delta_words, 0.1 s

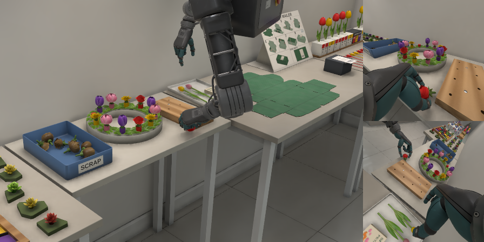R 56 672 2097, 21 94 28, -58 35 -74, 47, tips 15 4 124, 15 89 125, 7 43 74, -10 40 66. L 69 829 1726, -6 82 58, 100 0 10, 22, tips 15 -21 124, 15 -73 125, 6 -43 70, -10 -40 62. Base. Camera 866, 2 43 90, 100 -4 0

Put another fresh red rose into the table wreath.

R right 0 close 1t500499500i500501500m500500500r500500500 L up 24 close 15t500495499i500505499m500500497r500500497 B500500500
